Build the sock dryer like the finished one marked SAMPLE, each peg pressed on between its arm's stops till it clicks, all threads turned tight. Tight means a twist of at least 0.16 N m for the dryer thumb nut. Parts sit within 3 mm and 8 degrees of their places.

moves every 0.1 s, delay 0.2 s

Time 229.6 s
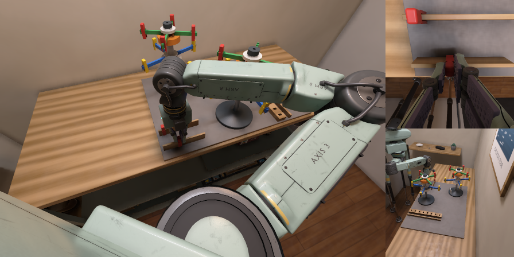C554 R490614325500600500594500533012e577550300

hold
hold
hold
hold
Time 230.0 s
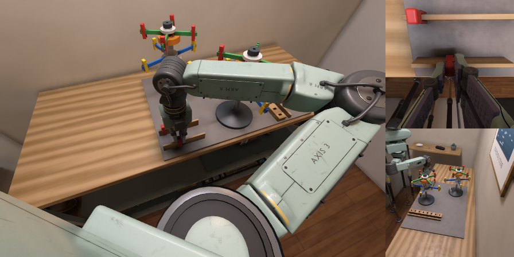C554 R490614325500600500594500533012e577550300

R500489500
R500478500e499493498
R502468500500501500500e500490495
R505465500500502500500
R514460501500505500500
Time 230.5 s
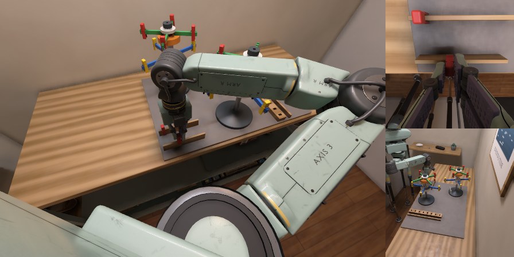C554 R490608325500600500594500533012e577548299

R524457502500507500500
R532456502500509499500
R535456502499511499500
R537454502499512499500
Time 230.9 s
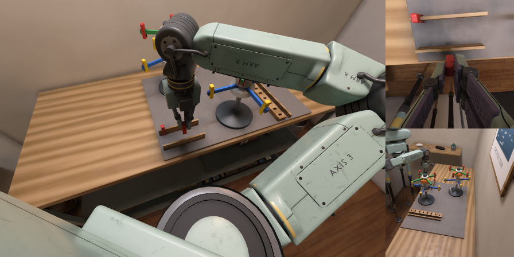C554 R498589326500600501597500524012e580542289

R537455502499512500500
R537455502500511500500e507491475
R537455502500511500500
R537456503500512499500
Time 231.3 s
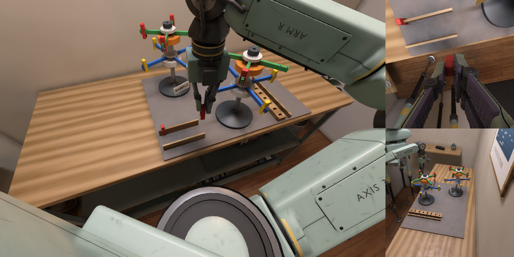C554 R511573326499600500599501510012e584538280

R538458504500512499500
R541460508500512499500
R544466514500512499500
R547475521500513499500e495486489
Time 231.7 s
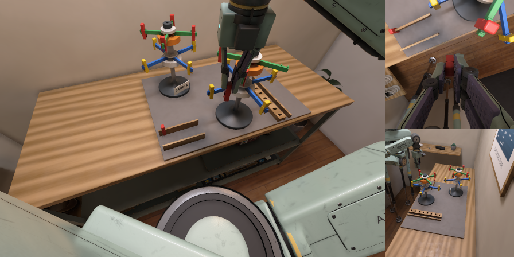C554 R526555327499600501600501494012e585533271

R547485527500513500500e494486492
R549492531500513500500e494489498
R547498534500511499500e495494506
R547501535500511499500e494497512
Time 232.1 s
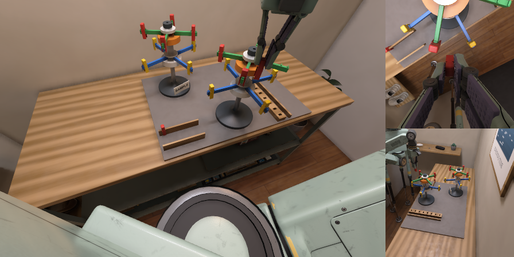C554 R548545338499600500597501474012e583527266

R545502534501511499500e494498515
R537504528501509499500
R526505520501506499500
R513504511501503499500
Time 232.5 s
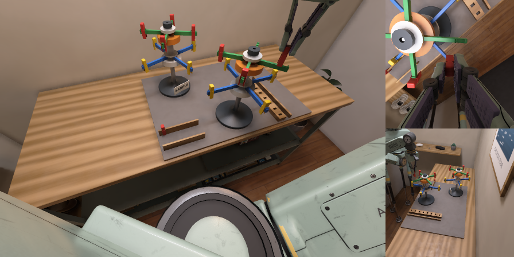C554 R564545349499600499592501461012e581526270

hold
hold
hold
hold
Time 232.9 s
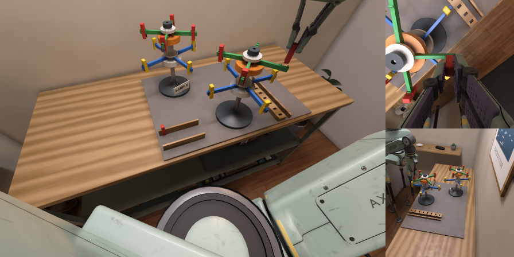C554 R569546353499600500591501458012e580527273

R500505500500500501500
R500510499501501502500
R501512499502501504500
R501510499502500504500
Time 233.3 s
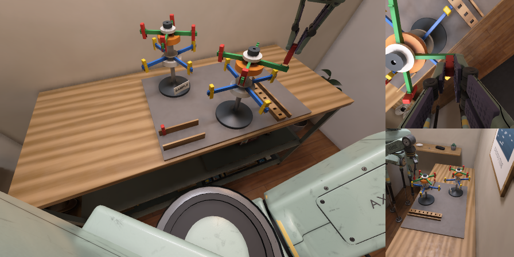C554 R569547353499600500591501458012e581527273

R500507500501499503500
R500503500
hold
hold
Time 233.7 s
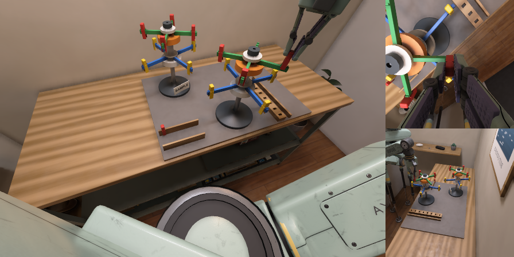C554 R569551353494600503590506458012e583531271

R501505499501500503500
R502509499503500506500
R503512499503501507500
R503511499503500506500
R502510499502500505500
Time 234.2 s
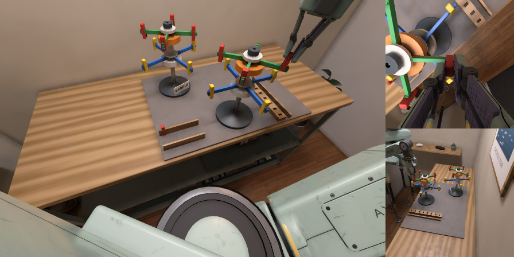C554 R570553352490599504590510458012e585533270

R501510499502500504500
R500510500
R499509501500500501500
R500508501
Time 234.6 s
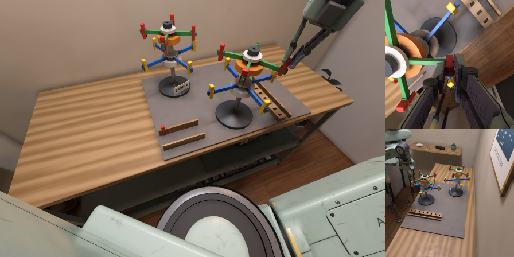C554 R570557352483598509589519458012e589539267

R500508500500500501500
R500506500
R500505500
hold
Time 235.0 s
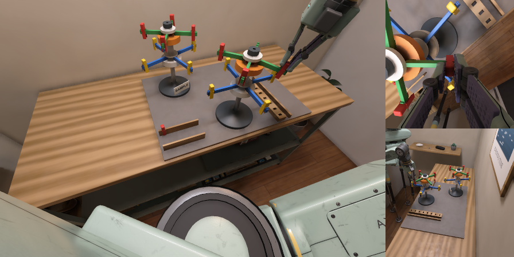C554 R570559352481598509588521458012e589540266

hold
hold
R498500501497500495500
R497495502495499490500
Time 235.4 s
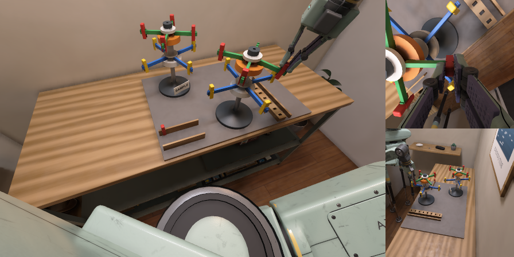C554 R570560352481598509588521458012e589540266

R496492502494499488500
R497492502495500489516
R498495501497500493500
hold
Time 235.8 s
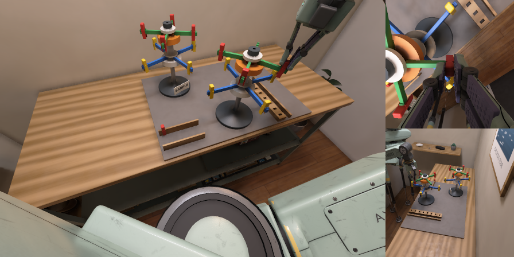C554 R569558353491600504590509458012e586535269

hold
hold
hold
R500488500499500499500
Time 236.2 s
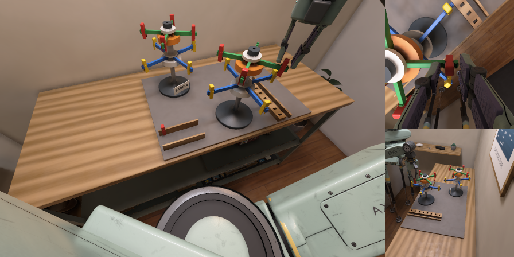C554 R569556353498600501591503458028e584532271

R497478499499499498500
R480476496499496498500
R462483494500493498500
R450491492500491499500
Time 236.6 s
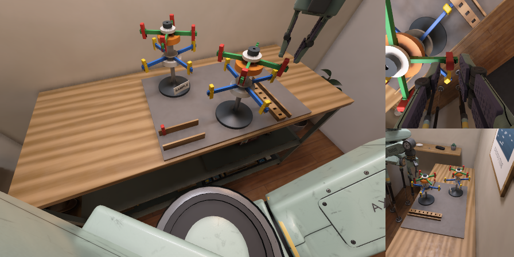C554 R568551353499600500591501459028e583530272

R445497491500489500500
R445500490499489500500
R444501490499489501500
R443505490500489501500
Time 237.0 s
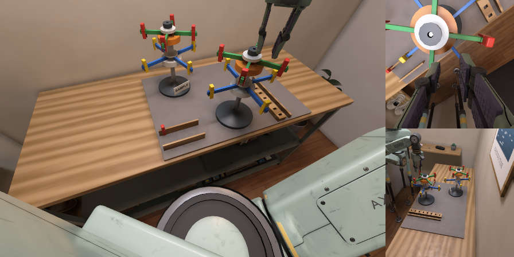C554 R548548349501600500596500471028e579526274

R445510491500489501500
R447518491500488501500
R450524492500488501500
R453532492500488501500
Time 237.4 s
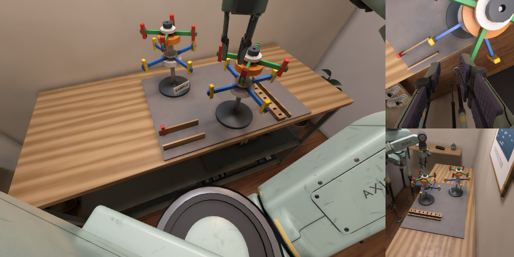C554 R525550346501600500599499487028e576523278

R458537493500489501500e497514523
R460541493500489501500e498527533
R460542494499489501500e495528535
R462541494500489500500e490520530
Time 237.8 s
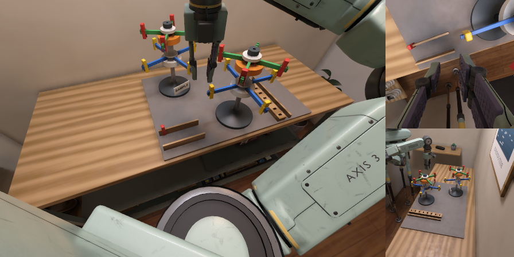C554 R506564342501600500600499503028e574526286

R461541493500489500500
R460541493500489501500
R462540494500489501500
R463541494500489501500
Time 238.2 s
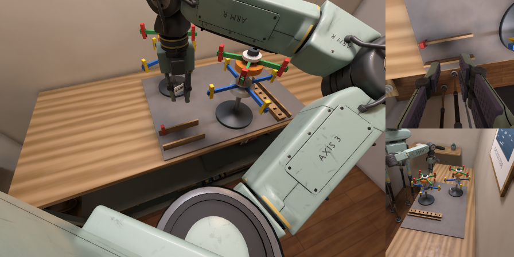C554 R488583339501600500598499521028e569536302

R466540494500490501500
R477535496500494501500
R488527498501497500500
R496516499
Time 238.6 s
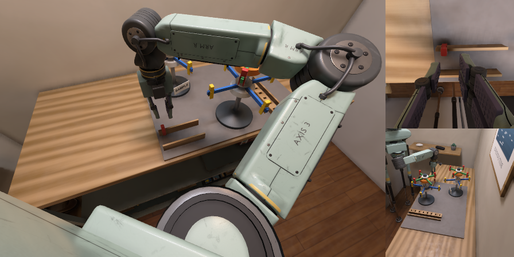C554 R476597337500600499594500533028e563540310

hold
hold
hold
R500509502
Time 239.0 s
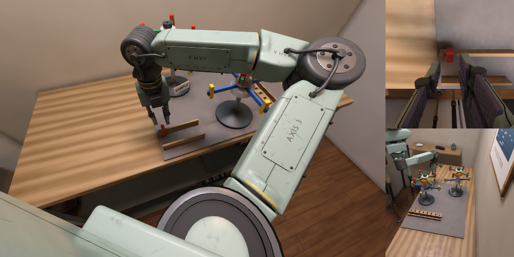C554 R474603337501600500594499534028e561542313

R499518503499501501500
R499523502
R500522501
R500518500
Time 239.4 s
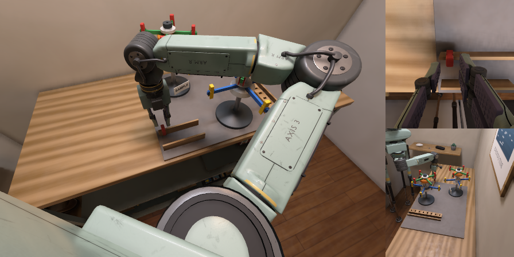C554 R474607338500600499594500533028e561544313

R500511501
hold
R500501500
hold
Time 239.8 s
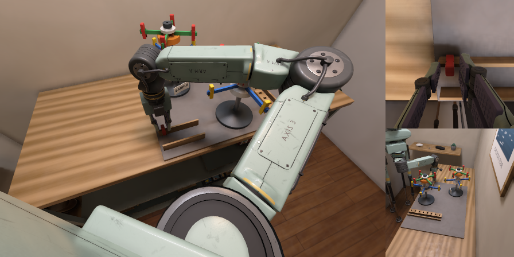C554 R474614338500600499594501533028e561547314

R500500500500500500472
hold
hold
hold
hold
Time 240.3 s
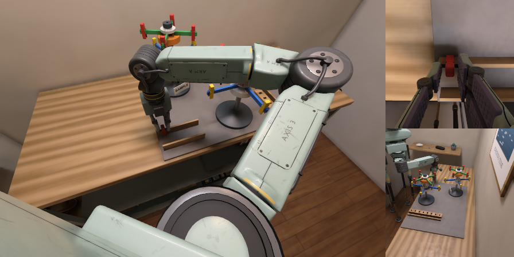C554 R474614338500600499594501533016e561547314

hold
hold
hold
hold
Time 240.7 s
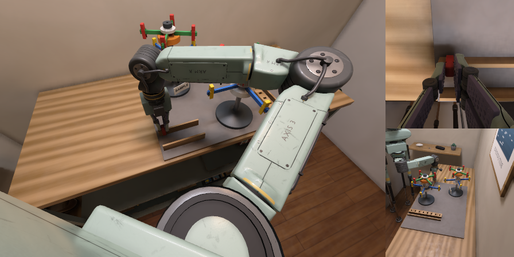C554 R474614338500600499594501533012e561547314

hold
R500490500
R501478500500501500500
R502468501500502500500e501489495
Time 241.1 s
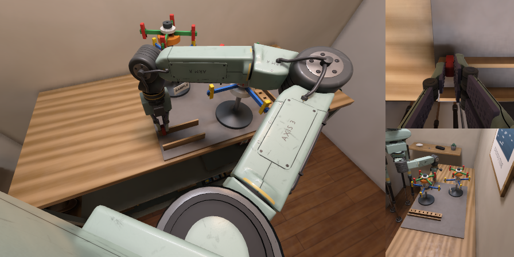C554 R474614338500600499594501533012e561547314

R505464502500504500500
R512459507500512500500
R521456512500521500500e509488486
R527456515500527500500e511495487
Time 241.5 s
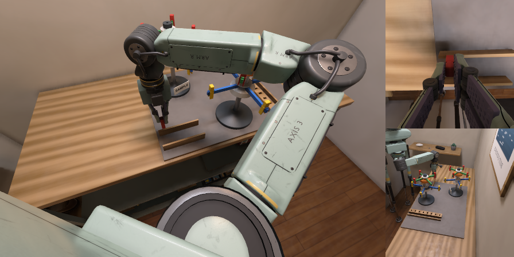C554 R476598339499600500597501526012e562541311

R530457517499529499500e510490485
R531456518499530499500
R532454518500531499500
R531455518500531499500
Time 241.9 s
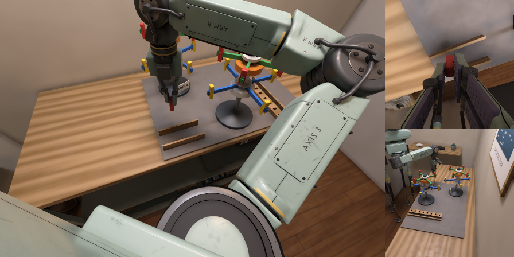C554 R488580346499600499599501486012e566536304

R531456518500531500500e500484487
R531455518500532500500e499491493
R532457518500531499500e496488493
R533458519500532499500
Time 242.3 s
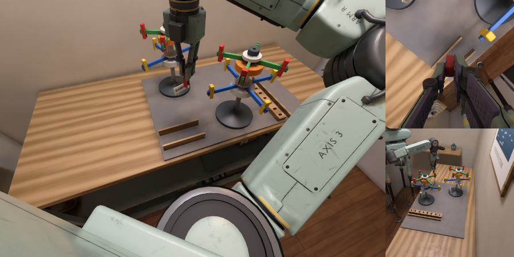C554 R499563352499600500586501449012e567529298

R535461520500532499500
R540468523500534499500e492484493
R545476526500535499500e495493499
R547489527500534499500e498500503
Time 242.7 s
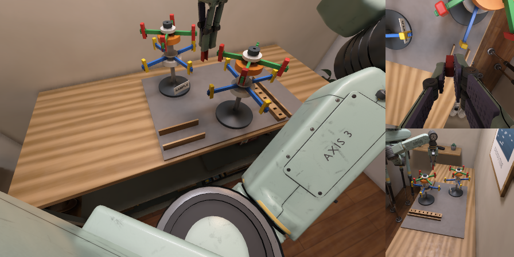C554 R515545361499600499550500413012e564521294

R550498528501533499500e499502504
R551505529501532499500
R551508529501532500500
R550509529501531500500
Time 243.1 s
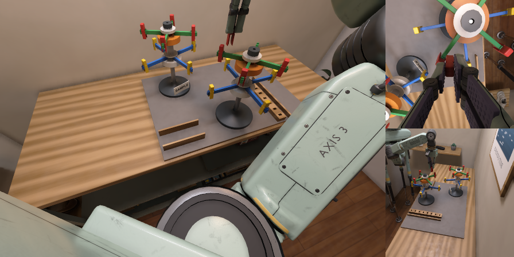C554 R535542372499600500505500400012e563521296

R549510528501530499500
R539510523500524499500
R527509517500517499500
R514507510501509499500
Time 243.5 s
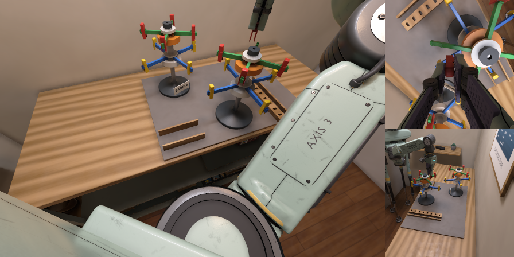C554 R554545382498600500465499406012e560524301

hold
R501501500500500499500
hold
hold
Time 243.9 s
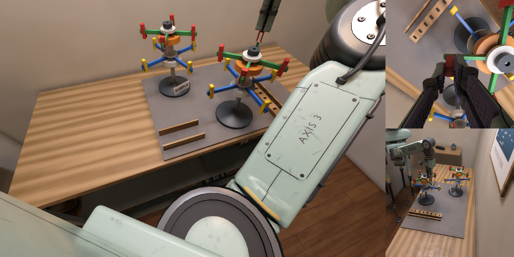C554 R558547385499600501457500410012e559525303

hold
hold
R498504501499500500500
R498508501497500501500
R499511502496500502500
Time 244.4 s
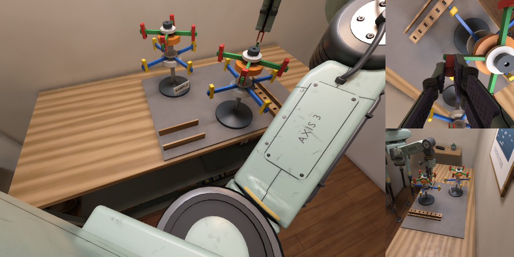C554 R558547385500600500458500409012e559525303

R500511502496500502500
R499507501
hold
hold
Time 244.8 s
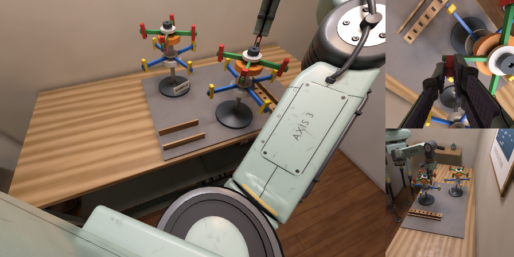C554 R557551385497600495458494410012e558527306

hold
R501506501496500502500e491498506
R501510502493500503500e482496511
R501511503493500503500e480497513
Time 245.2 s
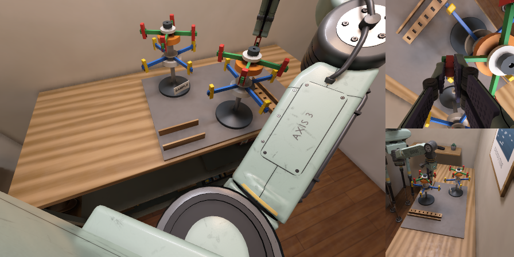C554 R557552385496600493458492410012e557527306

R501510503495500502500e483498511
R501510502496500502500e488500508
R501510501497500501500e492501506
R500509500498500501500e498501503
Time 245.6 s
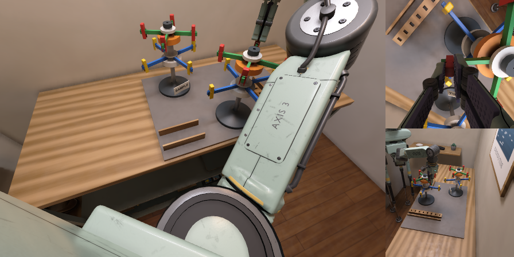C554 R558556386493599486458484411012e551526310

R500509500
R500508500
R500507500
R500505501
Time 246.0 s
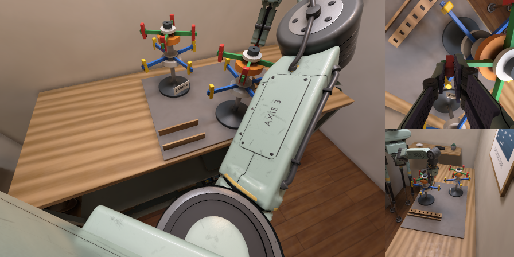C554 R558559386492598483458481411012e549526312

R499505501499500500500
R499505501
hold
hold
